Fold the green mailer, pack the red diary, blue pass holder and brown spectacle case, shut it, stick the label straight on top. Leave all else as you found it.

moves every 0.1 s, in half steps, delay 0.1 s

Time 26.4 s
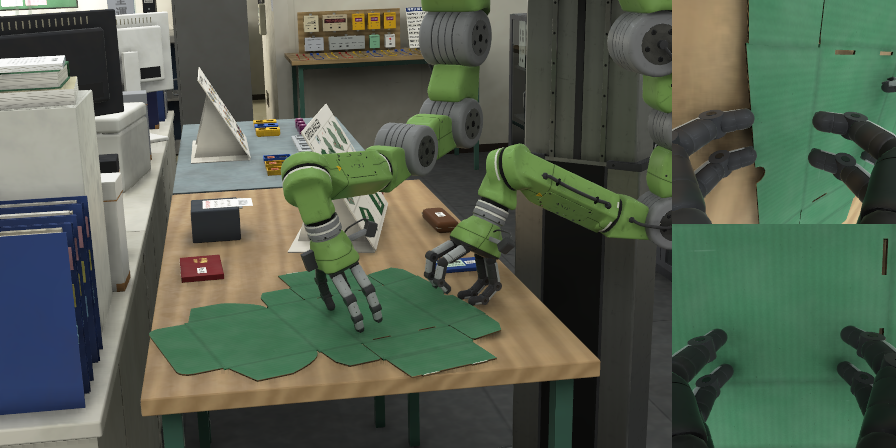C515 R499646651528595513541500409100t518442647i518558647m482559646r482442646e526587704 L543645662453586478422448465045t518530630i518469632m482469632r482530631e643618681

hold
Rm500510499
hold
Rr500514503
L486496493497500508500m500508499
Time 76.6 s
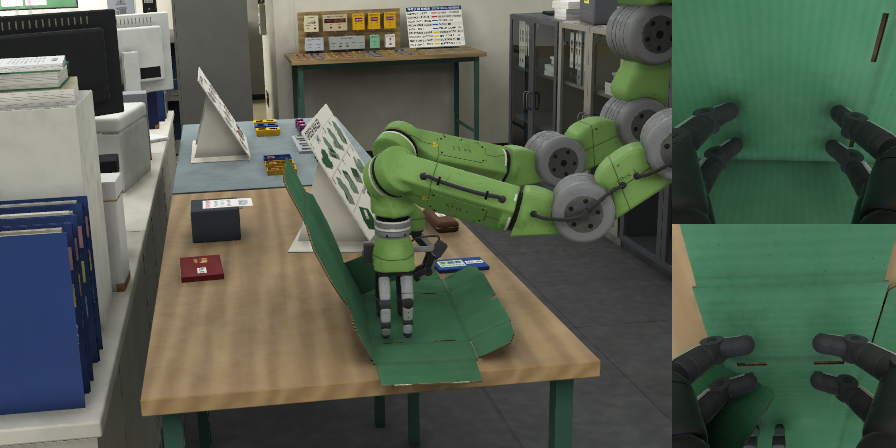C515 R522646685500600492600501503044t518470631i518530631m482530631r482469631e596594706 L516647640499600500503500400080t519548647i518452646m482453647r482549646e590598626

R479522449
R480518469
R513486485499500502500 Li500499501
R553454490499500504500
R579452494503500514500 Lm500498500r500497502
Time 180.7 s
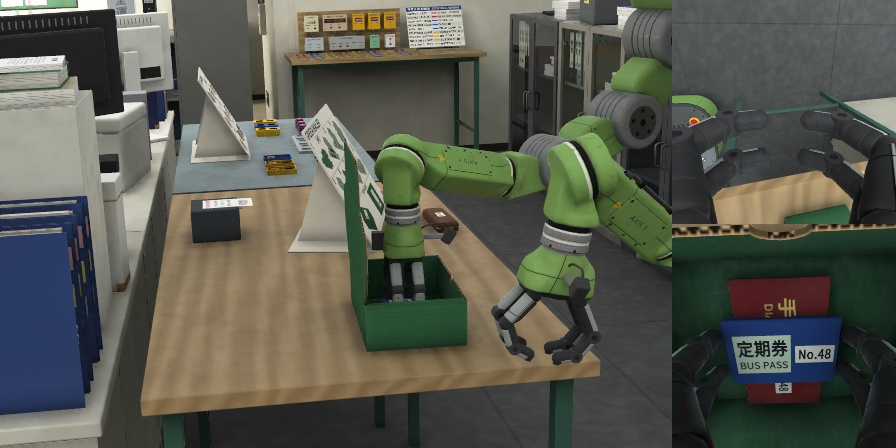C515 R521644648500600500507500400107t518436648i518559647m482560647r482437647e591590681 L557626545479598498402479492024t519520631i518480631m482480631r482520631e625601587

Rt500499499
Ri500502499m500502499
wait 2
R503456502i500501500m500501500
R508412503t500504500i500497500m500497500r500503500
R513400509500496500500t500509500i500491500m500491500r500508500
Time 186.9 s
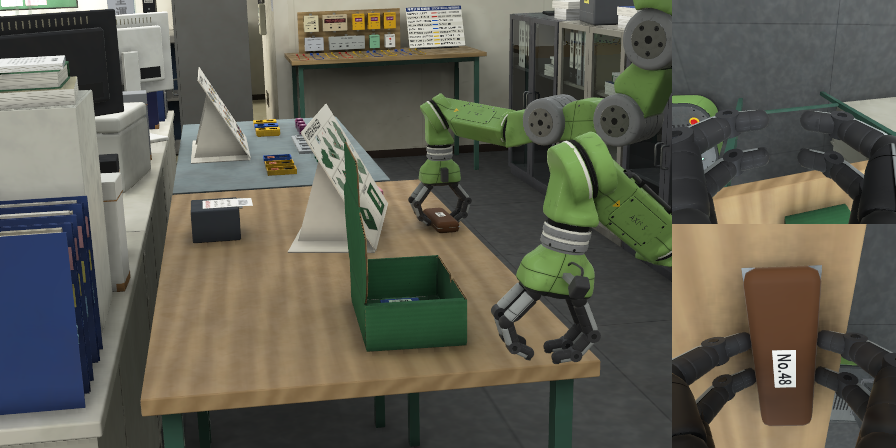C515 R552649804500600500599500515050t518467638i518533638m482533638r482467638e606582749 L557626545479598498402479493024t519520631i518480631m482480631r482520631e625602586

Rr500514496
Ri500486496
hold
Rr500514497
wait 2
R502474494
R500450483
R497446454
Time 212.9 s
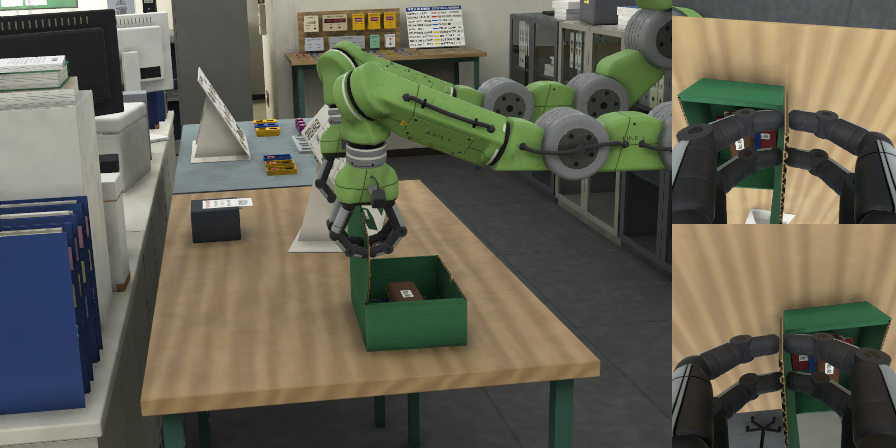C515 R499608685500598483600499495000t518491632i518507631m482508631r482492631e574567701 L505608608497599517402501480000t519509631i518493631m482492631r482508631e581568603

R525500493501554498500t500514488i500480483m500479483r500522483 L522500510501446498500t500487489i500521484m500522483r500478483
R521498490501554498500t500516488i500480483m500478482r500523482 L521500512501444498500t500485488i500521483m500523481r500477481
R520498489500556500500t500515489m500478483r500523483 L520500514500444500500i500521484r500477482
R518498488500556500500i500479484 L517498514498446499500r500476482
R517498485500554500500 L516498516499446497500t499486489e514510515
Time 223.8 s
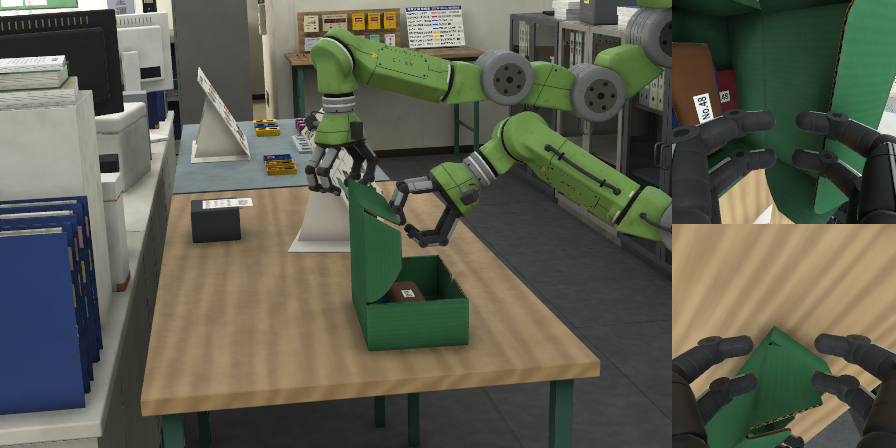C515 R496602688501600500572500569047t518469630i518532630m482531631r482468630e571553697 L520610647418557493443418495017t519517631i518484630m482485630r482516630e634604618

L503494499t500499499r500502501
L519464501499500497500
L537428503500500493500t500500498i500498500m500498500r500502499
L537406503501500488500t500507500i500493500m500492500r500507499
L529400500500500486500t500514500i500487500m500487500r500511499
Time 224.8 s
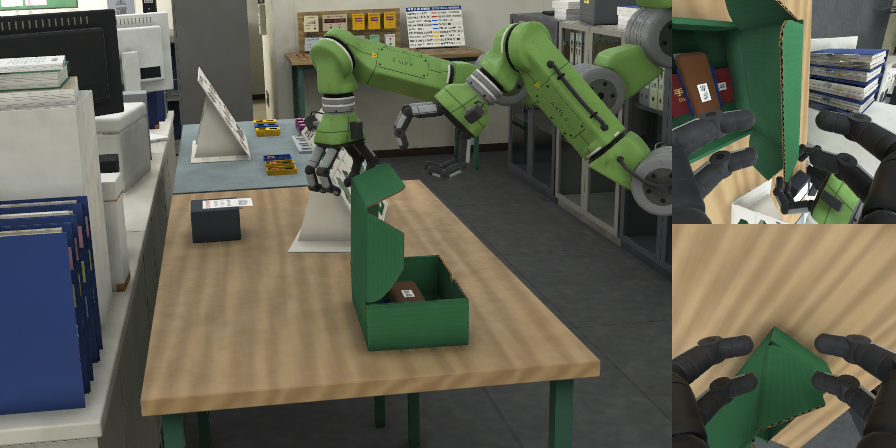C515 R496602688501600500572500569047t518469630i518532630m482531631r482468630e571553697 L524579643431572499428431501047t519532632i518469630m482469631r482531631e621585621

L455476413493538454500
L455492413489538456500
L456508416486538457500
L458530420484536460500
L462552428482534466500e420450475
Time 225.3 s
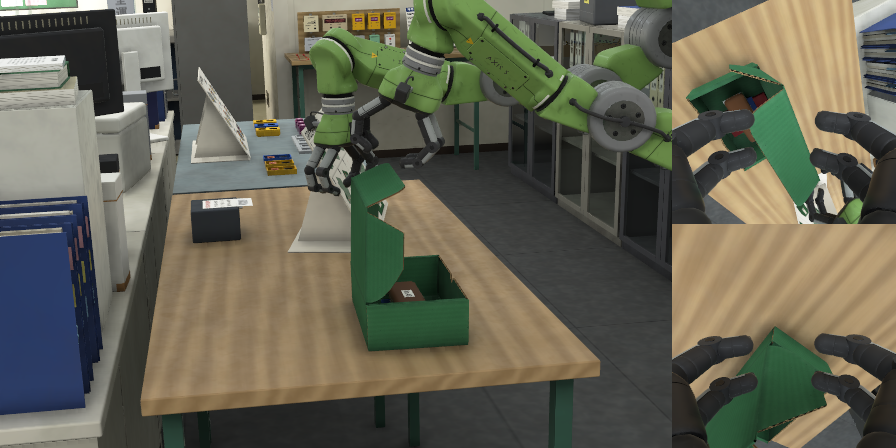C515 R496603688501600500572500569047t518469630i518532630m482531631r482468630e571553697 L513575623465593510412463529047t519532631i518469630m482469631r482531631e598556611

L470572441482528473500e434492484
L477584455485520480500e450512492
L485594468487514487500
L490594479491512492500
L495566489
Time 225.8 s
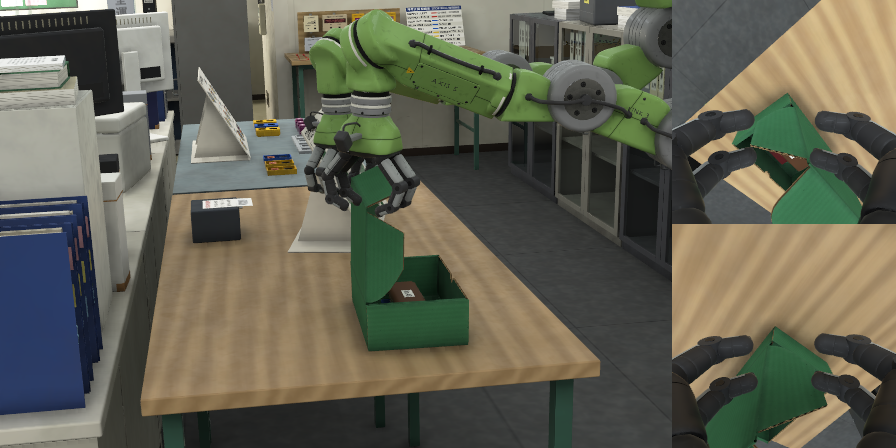C515 R496603688501600500572500569047t518469630i518532630m482531631r482468630e571553697 L505591606495600503416494554047t519532631i518469630m482469631r482531631e583550606

L499528497497502501500
hold
hold
hold
hold
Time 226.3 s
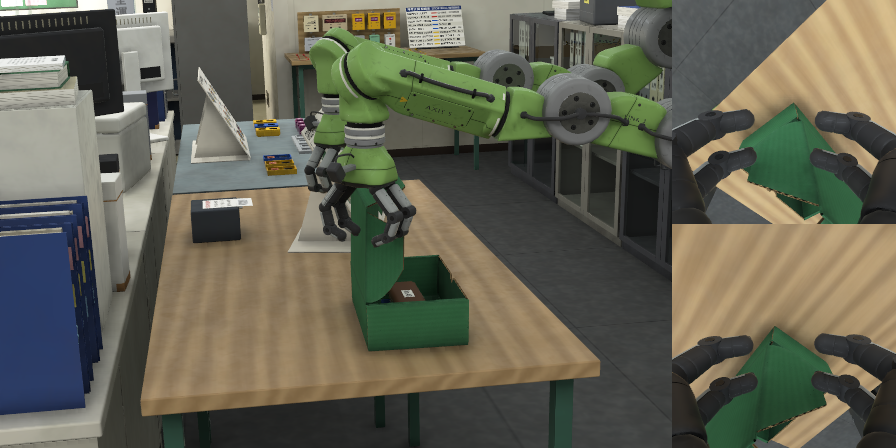C515 R496602688501600500572500569047t518469630i518532630m482531631r482468630e571553697 L504602604498600500418498558047t519532631i518469630m482469631r482531631e582554606

L503500502
hold
L503498502
hold
L504498501
hold
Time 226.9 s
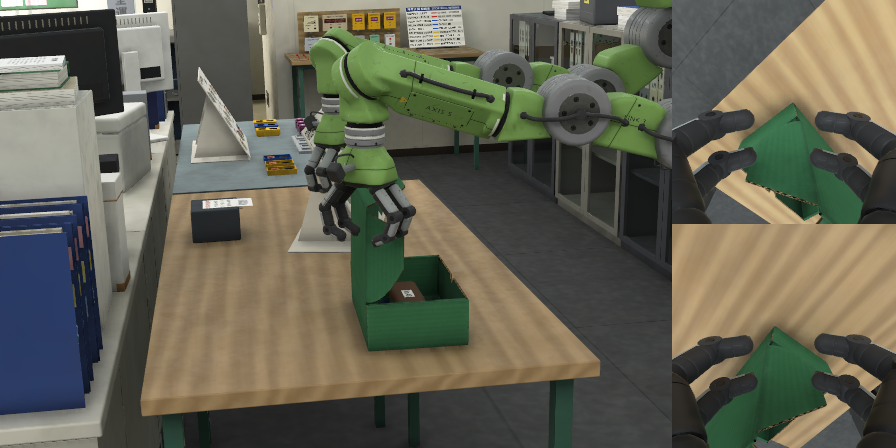C515 R496602688501600500572499569047t518469630i518532630m482531631r482468630e571553697 L504603604498600500418498558047t519532631i518469630m482469631r482531631e582555606

R508502488501500503500e496496499 L505502513e495516507
R517508465501498506500 L507508539499500502500
R525514449500498507500 L509516554499500504500
R522518450500500507500 L510518553
R518524459499500504500 L509524543
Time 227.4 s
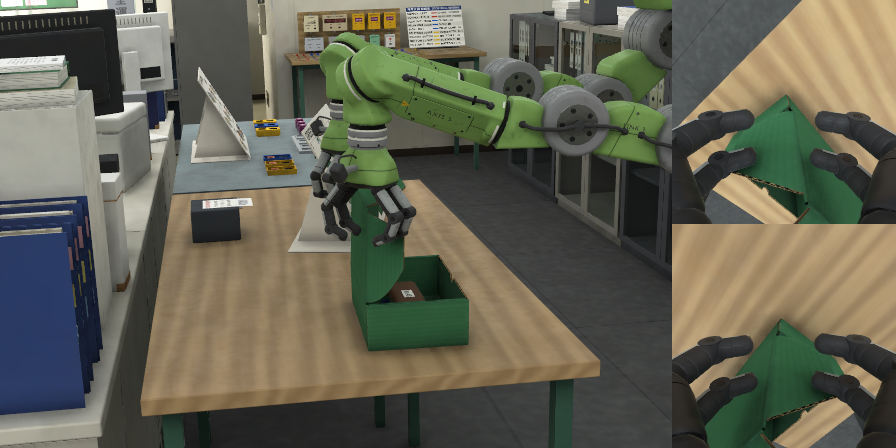C515 R499605681497600500572502570047t518469630i518532630m482532631r482468630e575557694 L505605613496600500418497558047t519532631i518469630m482468631r482531631e583559610

R512530472 L507530529501500503500
R507534483499500502500 L506536516
R507536490499500504500 L506536509501500503500
R511532498499500509500m500498500 L509530504499500509500m500502500
R519522501498500518500 L518522502499500519500
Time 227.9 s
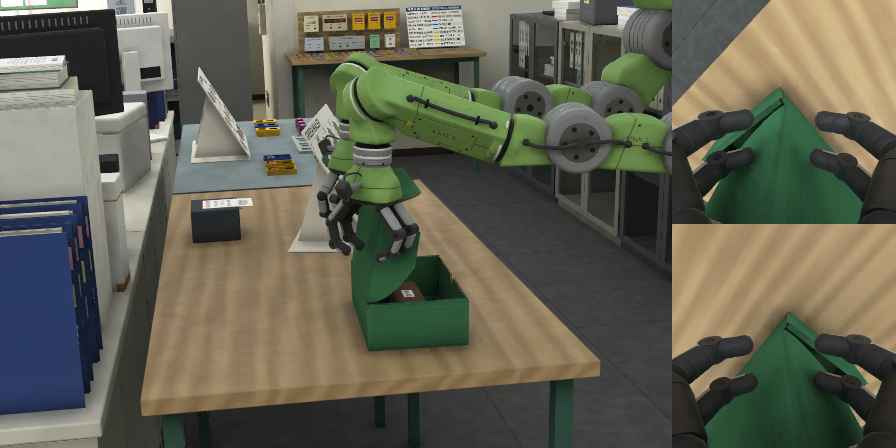C515 R501614675494600500571505570047t518469630i518532630m482533631r482468630e579565692 L506614618494600500419495558047t519532631i518469630m482467630r482531631e585566613

R524512500498500528500 L525512503498500528500
R529506500499502533500m500498500 L529506503496500534500
R528508502498502535500 L528510502497500537500m500502500
R524510500497500537500m500498500 L525512503498498538500
R523512499498500538500 L523514501497498537500m500502500
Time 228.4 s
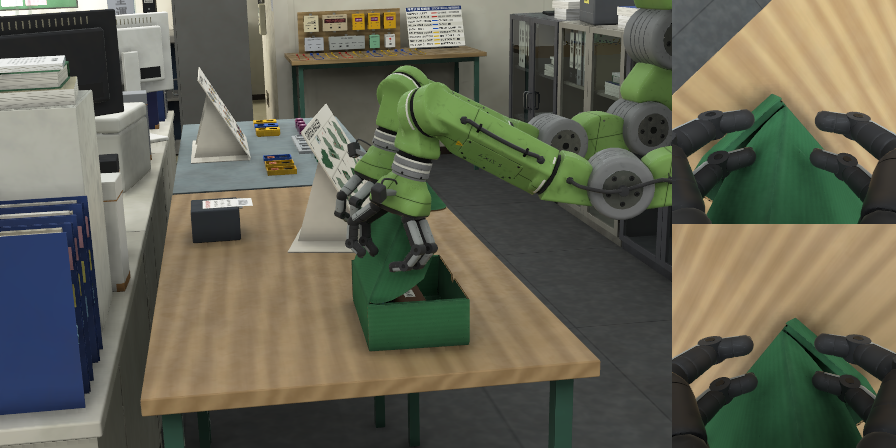C515 R506616676467594497567526569047t518469630i518532630m482532631r482468630e595583694 L511616619466594497423474559047t519531631i518469630m482468631r482531631e601585613

R522514500500500536500 L522514503497500537500
R522516500498500535500 L520516502497500537500
R520518499497502537500 L519518501497500537500
R519518501497502537500 L519520501498498538500m500502500
R517520500498500538500 L519522501498498538500
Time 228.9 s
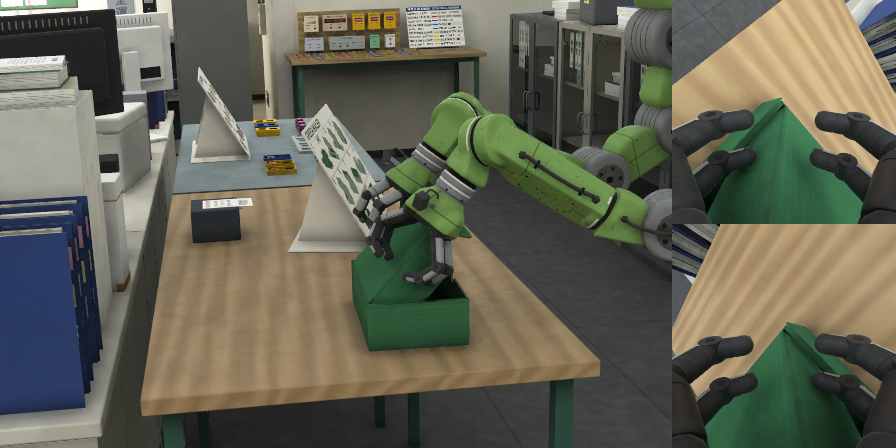C515 R511619676438578495555548568047t518469630i518532630m482532631r482468630e615601698 L516619619437578495436452560046t519531631i518469630m482468631r482531631e622602612

R517520500498500538500 L516522501497500537500
R516520499497502537500 L514522500496500538500
R513522499497502529500m500498499 L513518502497500532500
R508522498499500519500 L509510501500500517500
R504518498
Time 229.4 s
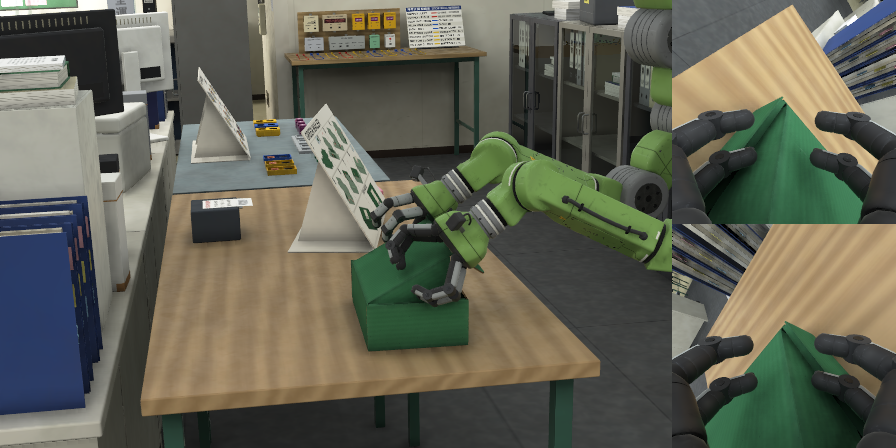C515 R514623676418556493538564567047t518469630i518532630m482531630r482468630e635611702 L519623619417556493452437561046t519531631i518469630m482469631r482531631e642613610

R501518498
Rm500501501
hold
Rm500503502 Lm500500499
Rm500504502 L507492497
L523468491
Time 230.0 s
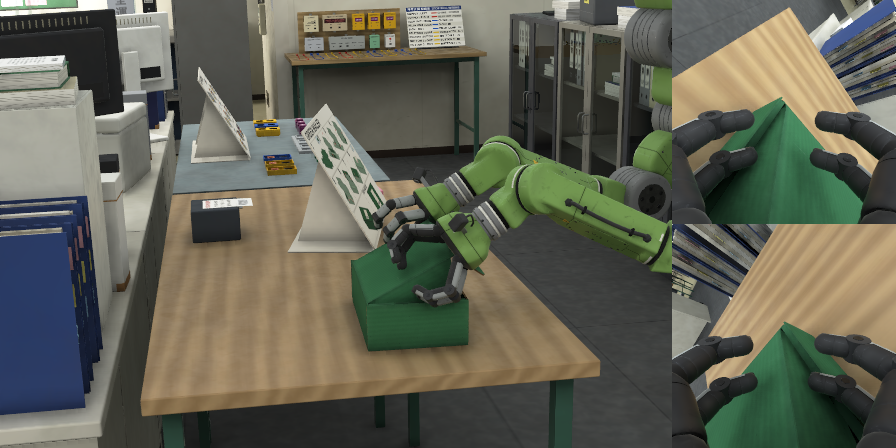C515 R514624676417555493537563568047t518469630i518532630m482528629r482468630e636612703 L519623619417555494453436561046t519531631i518469630m482469631r482531631e643613610

Rm500505502 L547446488
Rm500506502 L571438493
L580442499t500504505i500494507m500494507r500506506
Rm500507503 L576450506503496499500t500508511i500489514m500488515r500511514
L561462513509492497500t500510514i500493513m500490514r500509513
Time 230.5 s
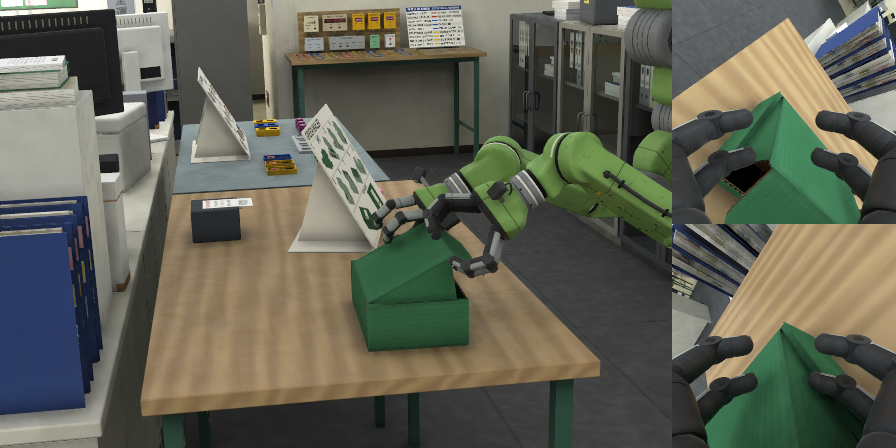C515 R514624676417555493537564568047t518469630i518532630m482528630r482468630e636612703 L536610618416555494453435560052t519533633i518466634m482466634r482534634e653611608

Rm500508503 L542476519516488494500i500494508m500494508r500506508
L525490527520484492500t500503504
Rm500509502 L512498532525480493500t500501501r500501501
L505504535527478489500t500500499
L505506535527478489500t500501499
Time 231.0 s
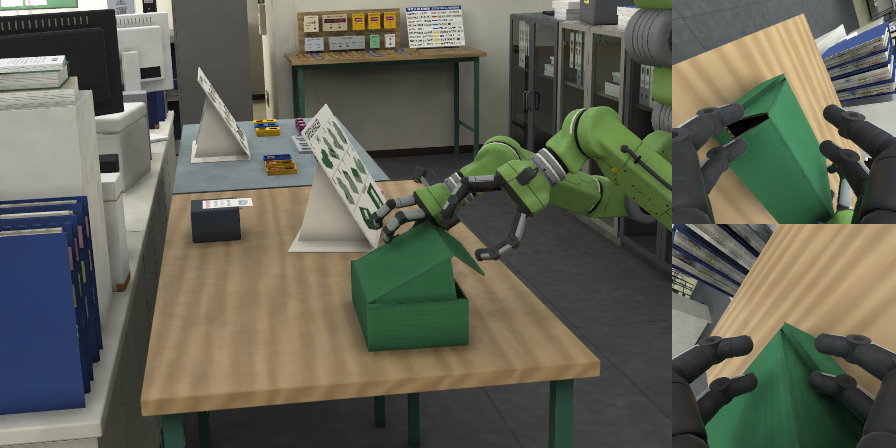C515 R514624676417555493537564568047t518469630i518532630m482529630r482468630e636612703 L544606625420560492442429540069t519542645i518457645m482457645r482543645e656610607

Rm500510502 L505506535528478490500t500501500
Rm500510503 L505506535528478490500
L505506535528478490500
Rm500510503 L505506535527478489500
L496510534523482491500
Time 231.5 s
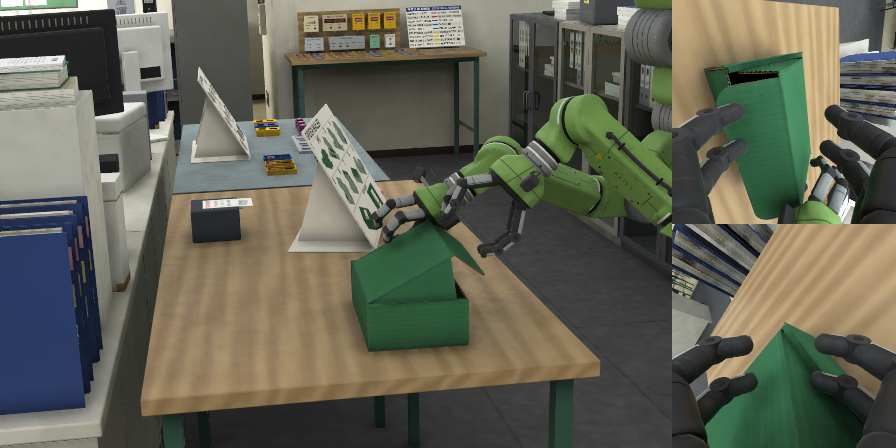C515 R514624676417555493537564568047t518469630i518532630m482530630r482468630e636612703 L546607634427568493432428511070t519543645i518457645m482457645r482543645e648608610

Rm500511503 L482520529516488491500
L470526526510494490500
L461526517506498487500
L460526509503500485500
L462522503501500481500
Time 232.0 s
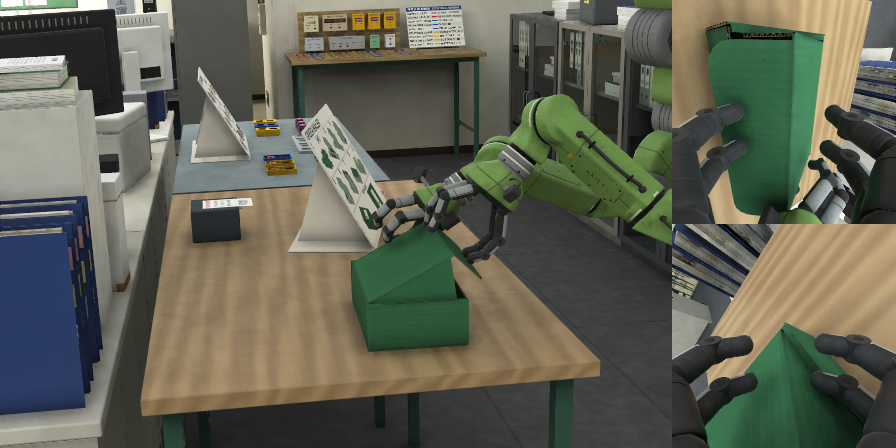C515 R514624676417555493537564568047t518469630i518532630m482530631r482468630e636612703 L541613641434575495425434494070t519543645i518457645m482457645r482543645e639607615

L464516500500500478500
Rm500511502 L466514496501500477500
L471516497504500473500i500501501m500501501
Rm500512502 L480518498503500471500i500502501
L489522498502500472500
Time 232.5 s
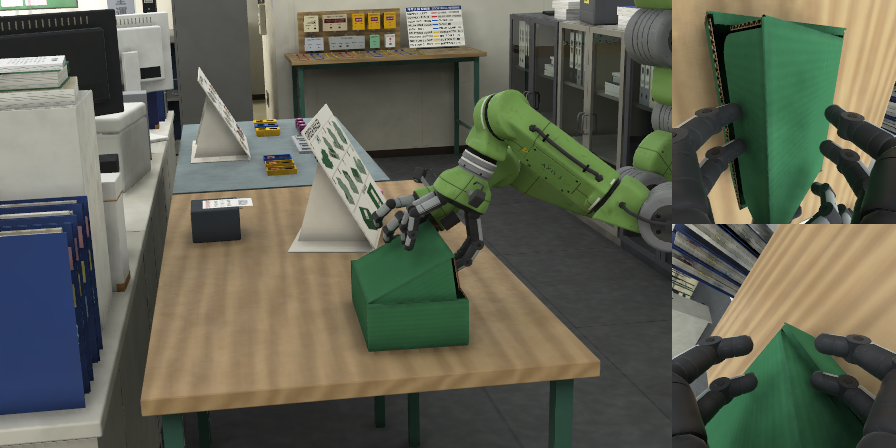C515 R514624676417555493537564568047t518469630i518532630m482531631r482468630e636612703 L532618642452588496413452493071t519543645i518456645m482456645r482543645e624601619

L498528499502500480500
L501526498501500488500i500503500m500502500
Rm500511503 L501514498501500496500m500502500
Li500503500
Lm500502500
L501504498
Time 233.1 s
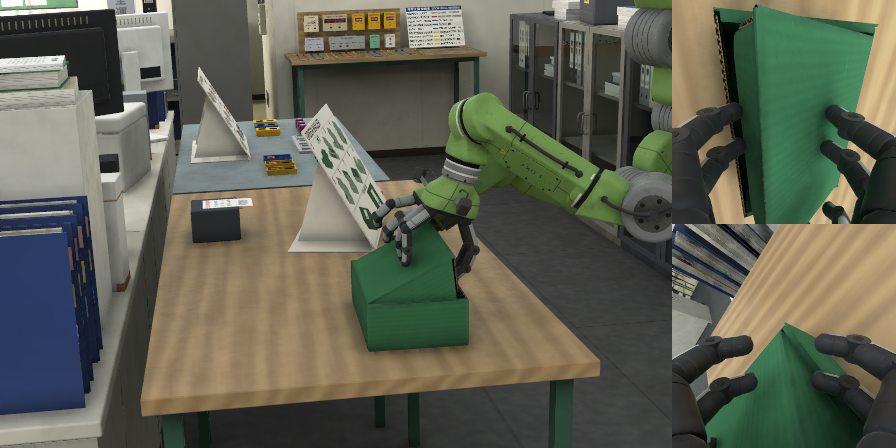C515 R514624676417555493537564568047t518469630i518532630m482531630r482468630e636612703 L531623642467594497406467492071t519543645i518456646m482456646r482544645e617597620

L503504499501500496500r500499500
L507506500501500484500m500502500
R499510502 L510508500501500477500
R495494507m500511503 L510508500501500474500t500497500i500503499r500497500
R492476519499502497500 L510512500502500472500
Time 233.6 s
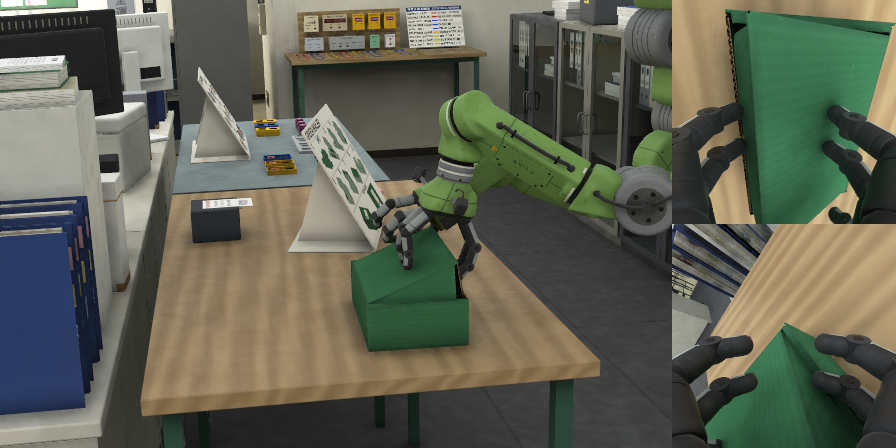C515 R514623676417555493537564568047t518469630i518532630m482533631r482468630e636612703 L533624642478598498403478492071t519545645i518457646m482457646r482546645e615594621

R486458534500502493500m500505501 L510520500502500470500i500499500m500500499r500495501
R487446544501500488500m500494498 L508524498502500470500t499497500m500499500
R486444549500500486500m500491497 L507526500503500468500r500494501
R489454541501500488500m500491498 L506522499503500475500t500501500
R495478521500500493500m500495499 L504512498502500487500r500494500
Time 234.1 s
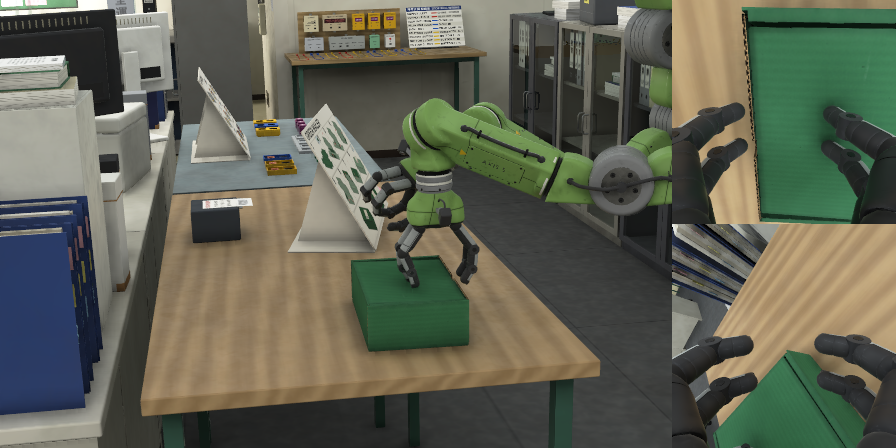C515 R510612687422563494543560567047t518469630i518532630m482535631r482468630e628608703 L535629642504600501400505492068t518542645i518458645m482457645r482544645e605586622

R499494504
hold
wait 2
Lt501502500
Lr500494501
R497502498
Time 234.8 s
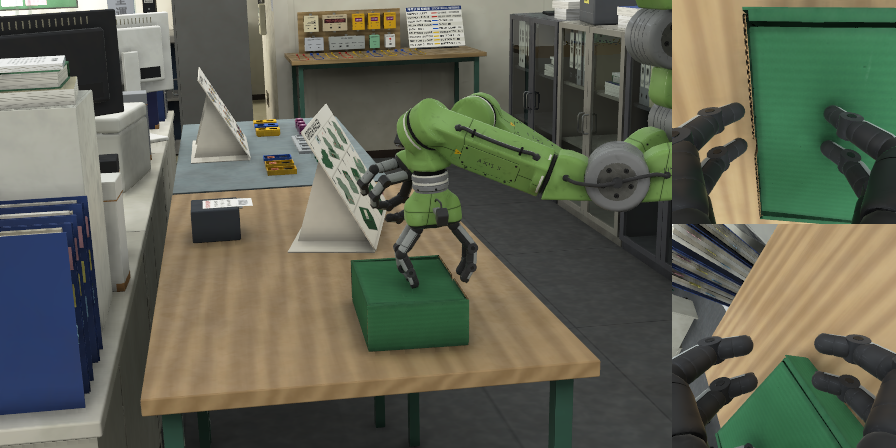C515 R510611688424564494544559567047t518469630i518532630m482532631r482468630e625606703 L535629642506600501401506492069t519542645i518458645m482457645r482544645e603584621

hold
Lt500502501
hold
hold
L510488500497500501500
Rt500500501e498502499 L512464496497500505500t499498497i500502496m500503496r500493497e516478499
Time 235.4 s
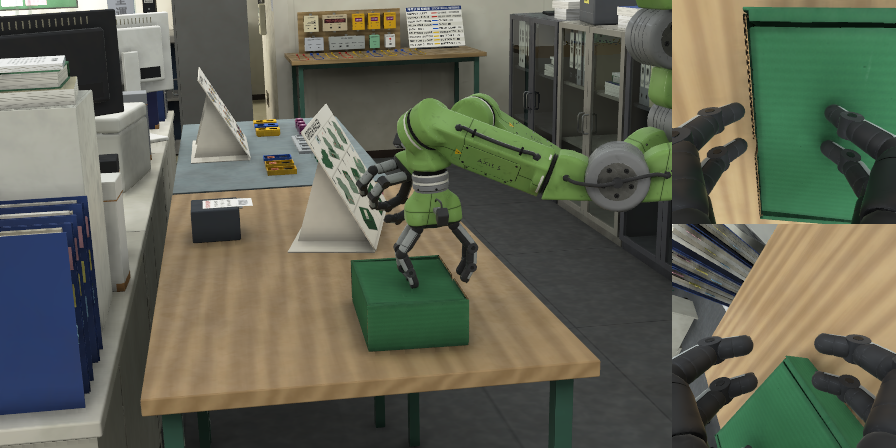C515 R509611688424564494544559567047t518469630i518532630m482532631r482468630e625606703 L535629642506600501401506492070t519543646i518458645m482457645r482543645e603584621

R500498490498504496500t500501501i500496499m500496499r500504499e498504499 L507450486499500509500t500494493i500504493m500505493r500496493e519468494
R498496479494512491500t500501500i500499500m500499500r500501500 L509454470499498509500i500504493r500499493
R491498460486522481500t500502499i500496499m500496499r500504499 L509468445500498507500t500495493i500504493m500504493r500499493
R484498445482530473500t500500499i500501501m500501501r500499501 L506482424501500506500i500505493m500504493r500498493
R479498435478534468500m500501500 L503490410499500504500t500498496i500505493m500505493r500496493
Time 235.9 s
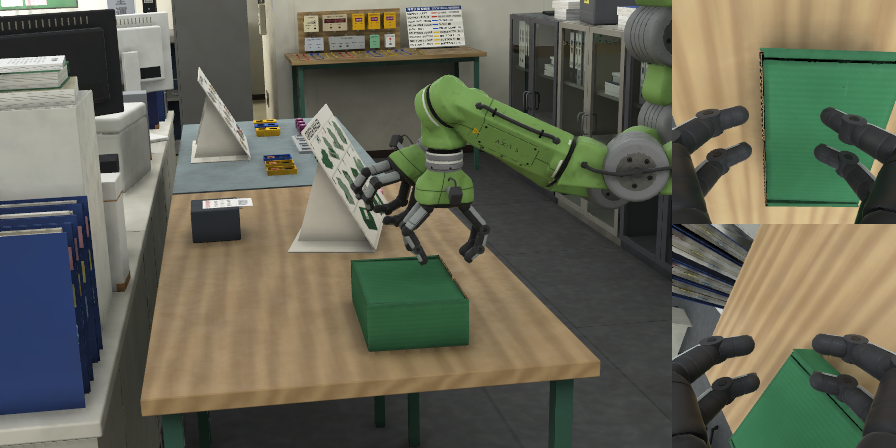C515 R508611682430571497558559557043t518470631i518529630m482529630r482471630e620604700 L537619633498600500400498491057t519537637i518463637m482464637r482536637e609580618

R480498433477536467500t500499500 L501492406t500499498i500505495m500505495r500496495
R482496434477536467500e455470477 L504494406498500503500t500498497i500504497m500505497r500496497e514492466
R482496434477536467500r500499500 L508494406499500504500t500497497i500504499m500504499r500496499
R479494435476536464500 L508492406499500504500t500496496i500505499m500504499r500496499
R482494442478534468500 L506492407498500503500t500496498i500505500m500505500r500495500
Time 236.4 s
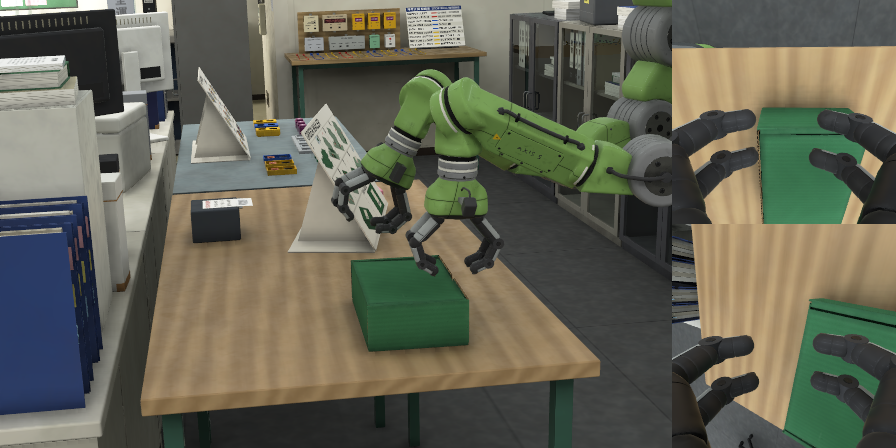C515 R503612666452588500585547524045t518469630i518531631m482531630r482470631e599590689 L537617610495600500401495491048t519534633i518470631m482470631r482530631e614579609

R490498464486522481500 L504494406498500503500t500496499i500505500m500505500r500495500
L506494414498500503500t500497500i500505500m500505500r500495500
L505494447498500503500t500496500i500505500m500505500r500495500
L504496483t500494500i500505500m500505500r500495500
R503498502 Li500505500m500505500r500495500
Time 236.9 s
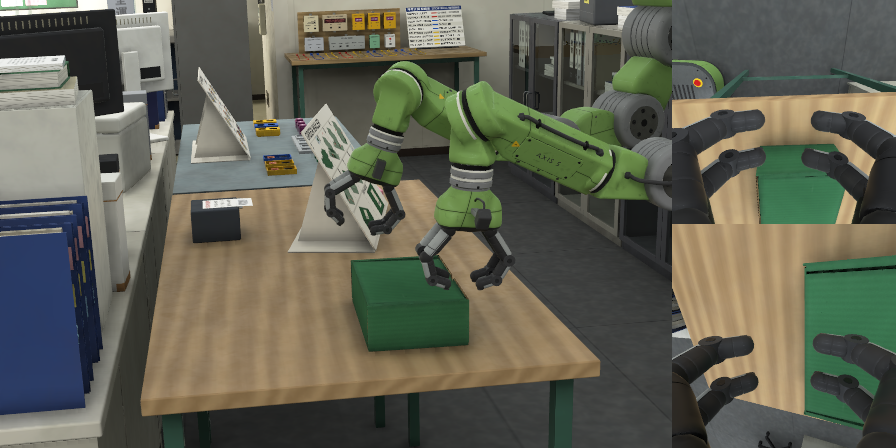C515 R501611658466594498594534505046t518469630i518531631m482531630r482469631e590581685 L538616587491600500401491491034t519528631i518478630m482477631r482523631e616579601

Lt500495500i500505500m500505500r500495500
Lt500496500i500505500m500505500r500495500
Lt500496500i500505500m500505500r500495500
Lt500496500i500505500m500505500r500495500
R503498502 Lt500495500i500505500m500505500r500495500
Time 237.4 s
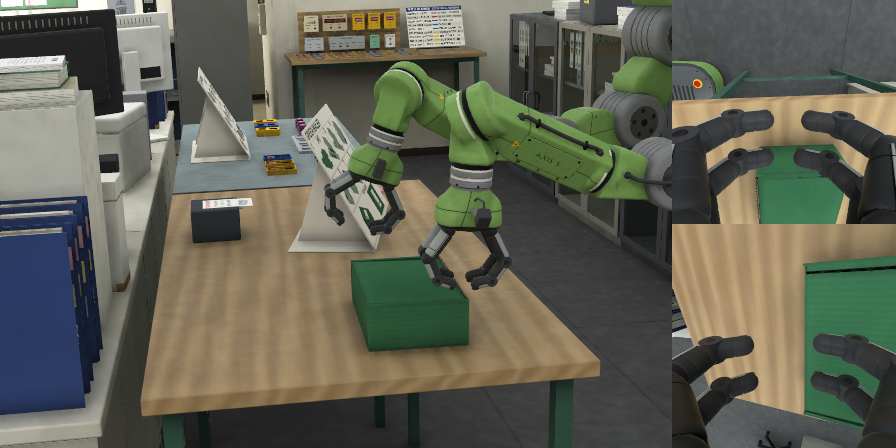C515 R501611658466594498594534505046t518469630i518531631m482531630r482469631e590581685 L538616588491600499401491491019t519520631i518485630m482485631r482516631e615579601

Lt500495500i500505500m500505500r500495500
R502498504 Lt500495499i500505500m500505500r500495500
Lt500495499i500505500m500505500r500495500
Lt500495500i500505500m500505500r500495500
Lt500496500i500505500m500505500r500495500
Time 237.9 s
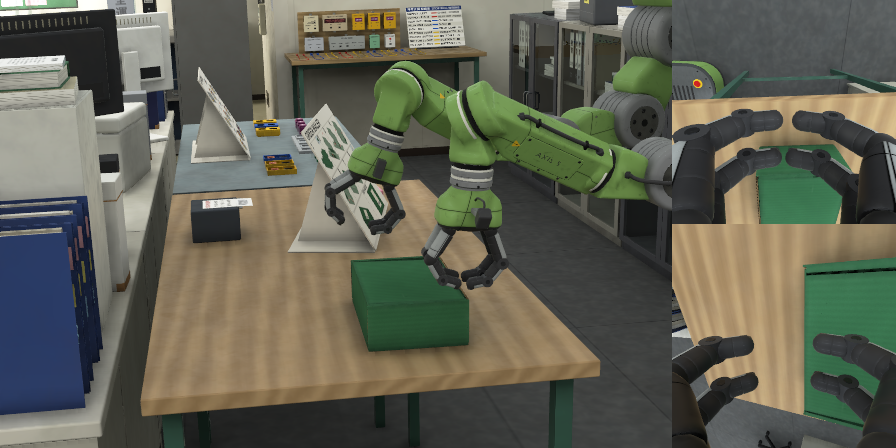C515 R501611658466594498594534505046t518469630i518531631m482531630r482469631e590581685 L538616588491600499401491491005t519513630i518492631m482492631r482509631e616579601

Lt500496500r500496500
R503492499 L503492502t500495500
R502482501e497478501 L502480501t500495500e497482501
R503468502e497462501 L502468501t500497500m500502499r500498499e496468499
R503456502500500500500e499452502 L502456501t500498498i500505497m500506497r500494497e498456499
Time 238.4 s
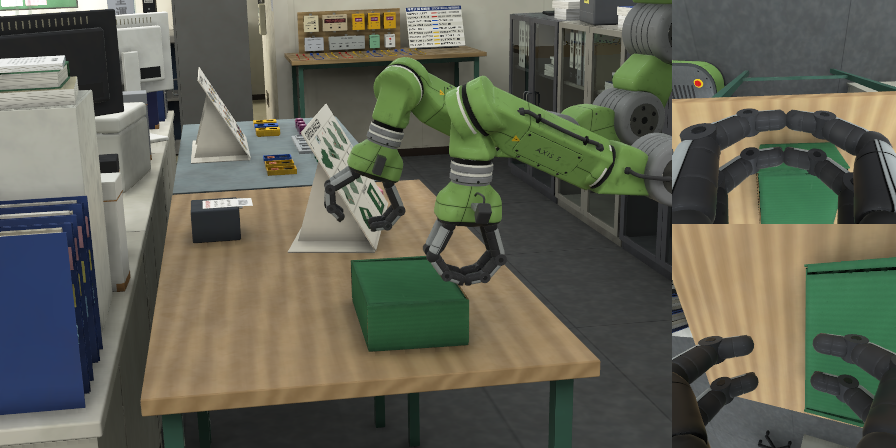C515 R501610658466594498594534505046t518469630i518531631m482531630r482469631e590580685 L538614588492600499401491491000t519508631i518495631m482493632r482507632e615577601

R504448501e497448501 L504450501i500505497e498450499
R502440501e496444499 L504440501e496444499
R502442501e494446498 L503440502e496446499
R502446501e496448499 L502446501e496450499
R502452501e497452501 L502454501m500505497r500495497e496454499
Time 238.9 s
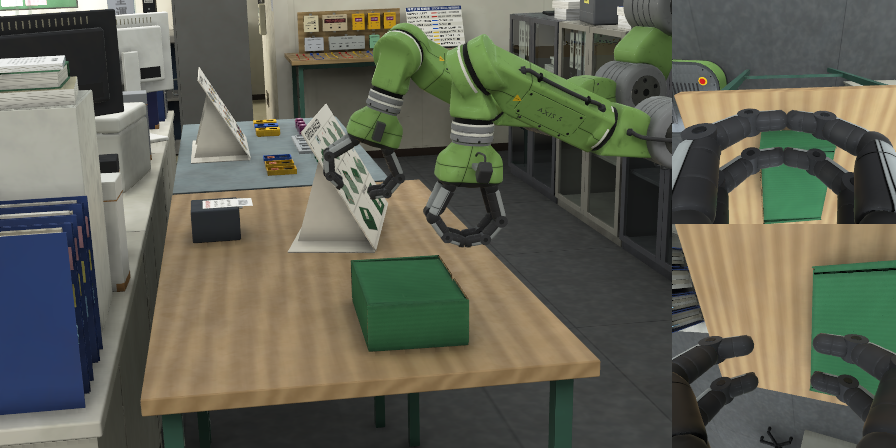C515 R501594658466594498594534505046t518469630i518531631m482531630r482469631e590566685 L538598588491600499401491491000t519508631i518495631m482494632r482506632e616564601

R503456502e497456501 L502458501m500504497r500496497e496458499
R503458502e497458501 L502458501e496460499
R503456502e497458501 L502456501t500499499i500503498e496458499
R502458501e496458499 L503456502e497458501
R502460501e497458501 L503458502e497460501
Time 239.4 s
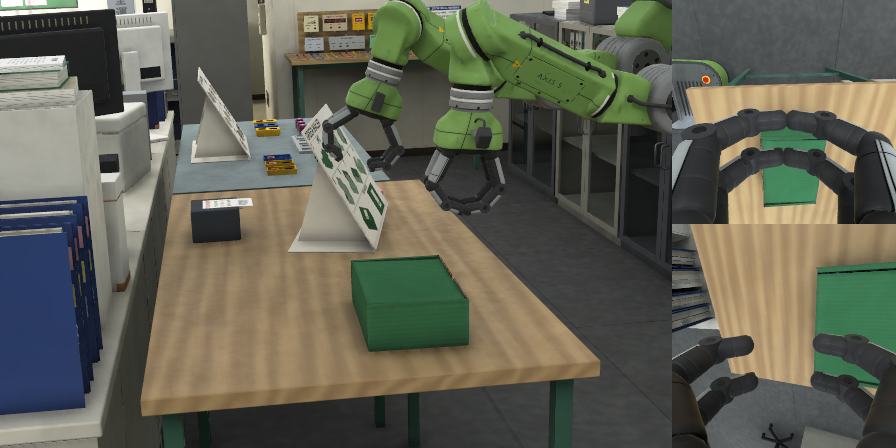C515 R501582658466594498594534505046t518469630i518531631m482531630r482469631e590554685 L538587588491600499401491491000t519508631i518495631m482494631r482506631e615552601

R503460502e497458501 L502460501m500503498r500497498e496460499
R503460502e497460501 L502462501e496462499
R502468501e497464501 L503468499e498468499
R502482501e498476499 L504480501e498478499
L503492502
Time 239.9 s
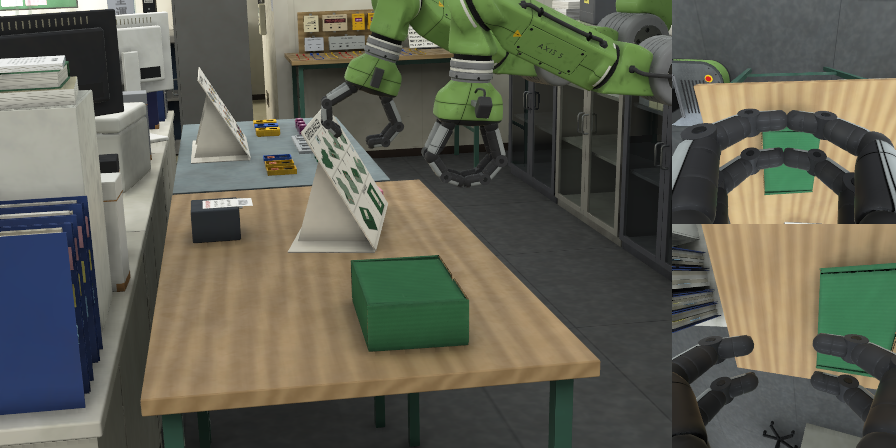C515 R501573658466594498594534505046t518469630i518531631m482531630r482469631e590543685 L538578588491600499401491491000t519508631i518495630m482494631r482506631e615542601

Lm500503498
Lr500497498
hold
hold
Lt500499499m500502498r500498498 B500499500
Li500502498 B501495500
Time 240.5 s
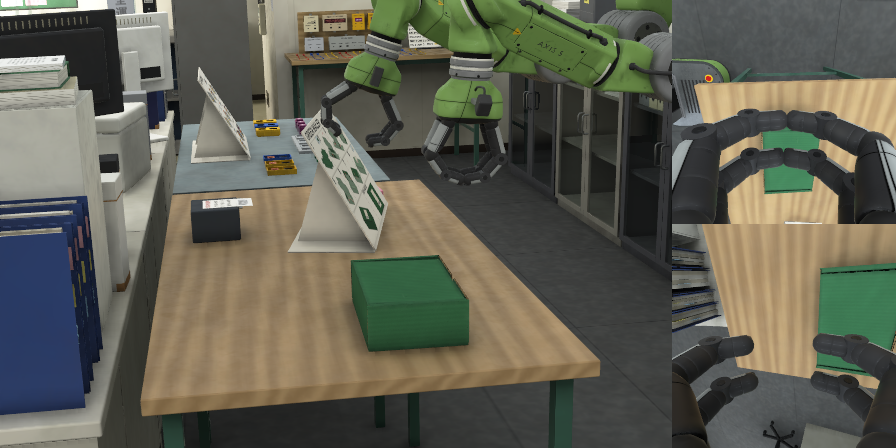C515 R501573658466594498594534505046t518469630i518531631m482531630r482469631e590542685 L538577588491600499401491491000t519508631i518495630m482494631r482506631e616541601

B503489501
B505482501
B507476501
R500500510 B509470501
B511465502
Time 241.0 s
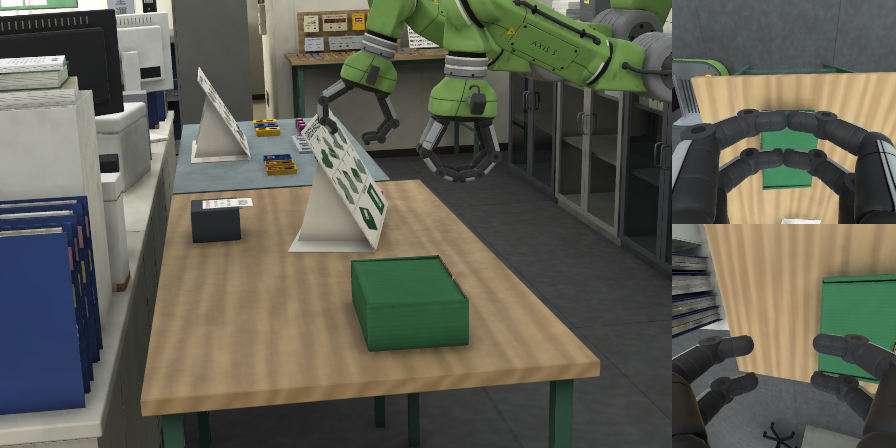C515 R499573664466594498594534506046t518469630i518531631m482531630r482469631e587542692 L536577594491600499401491491000t519508630i518495630m482494630r482506630e613540608

B512460502
B513455502
B514450502
B516446503
B517443503
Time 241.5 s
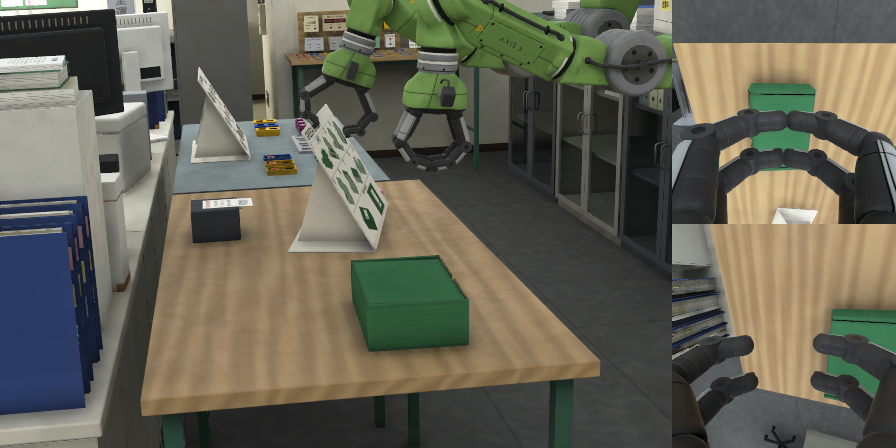C515 R490573685466594498594534506046t518469630i518531631m482531630r482469631e579543713 L528577615491600499401491490000t519508630i518495630m482494630r482506630e605540630

B518440503
B518437503
B519434503
B520432503
B520432503
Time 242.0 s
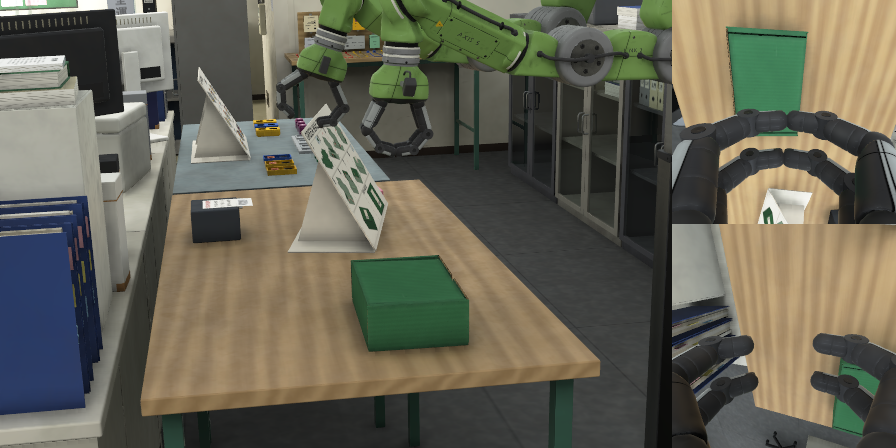C515 R478573715466594497594534508046t518469630i518531631m482531630r482469631e566542744 L516577646491600499401491489000t519508630i518495630m482494630r482506630e594540661

B520432503
B520432504
B520433504
B519434503
B518436503
